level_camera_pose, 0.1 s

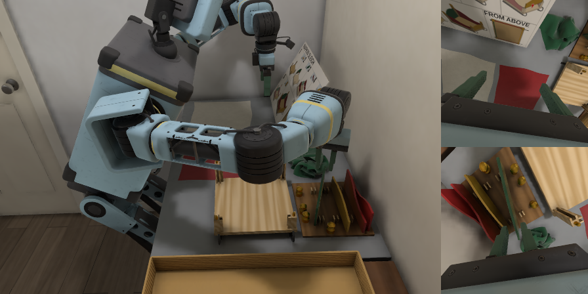R 260 636 774, 0 100 0, -93 0 36, 26. L 120 516 1091, -1 100 1, -1 1 -100, 110. Base. Camera 1527, -4 58 81, 100 7 0
R565659443500600500407500536026 L530629523499600501499501400110 B500500500

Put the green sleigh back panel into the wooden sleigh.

R565660443
